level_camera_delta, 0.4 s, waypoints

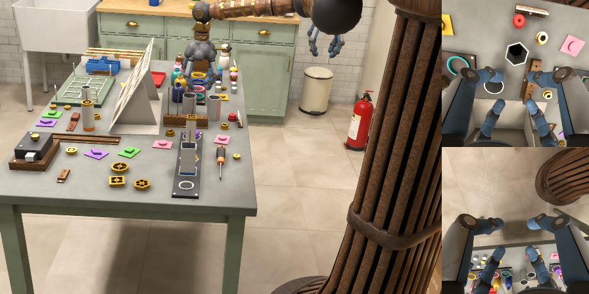R 449 565 1903, 0 100 0, -78 0 -62, 69, tips 0 -45 179, 44 0 179, 0 44 179, -44 0 179. L -40 714 1843, 0 100 -2, 80 -1 -59, 69, tips 0 44 179, 45 0 179, 0 -45 179, -44 0 179. Base. Camera 872, 3 48 88, 100 -6 0

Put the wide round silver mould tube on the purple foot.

R500500500500500500499t500500500i500500500m500501500r499500500 L461547557502517500501t500499500i500500500m500500500r500500500
